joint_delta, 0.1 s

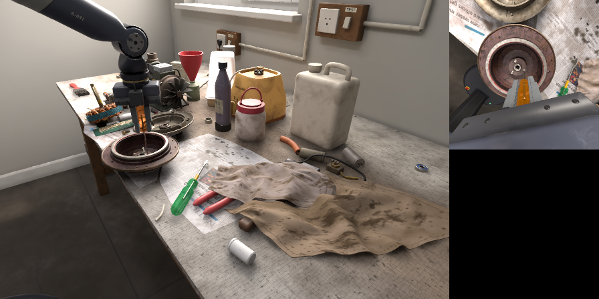R joints -1 50 73 0 57 118, 586 11 126, 0 0 -100, 90 -44 0, 19. Torso joints 505. Base. Camera 356 -702 461, 50 71 -49, 82 -57 0

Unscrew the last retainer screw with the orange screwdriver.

R502500500505500786481 B500500500
